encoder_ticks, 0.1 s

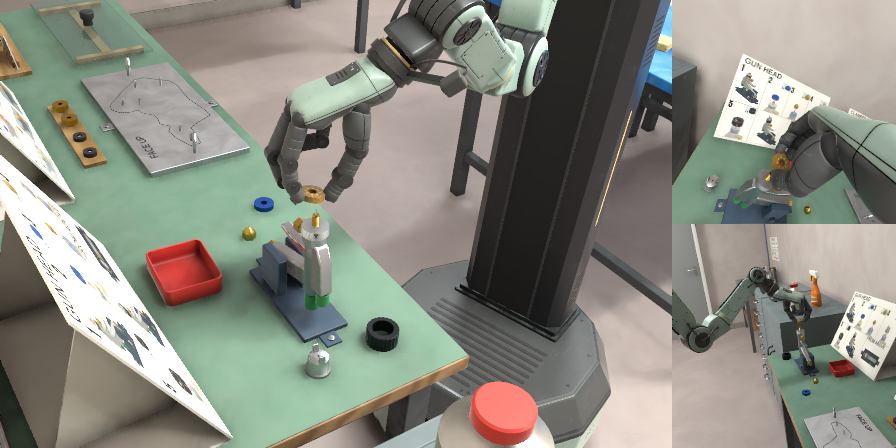R joints -8 19 108 -28 -88 41, 692 4 216, 20 0 -98, 76 -63 16, 24, tips 20 34 148, 30 78 150, 8 77 149, -13 49 71. Torso joints 684. Base. Camera 1302 503 747, -64 -48 -60, -63 77 5
1954,2264,3272,1731,1050,2516,24,20,34,148,30,78,150,8,77,149,-13,49,71,684,0,0,2048

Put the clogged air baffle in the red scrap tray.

1960,2219,3311,1706,1141,2576,9,20,43,147,30,74,149,8,73,148,-13,50,69,684,0,0,2048
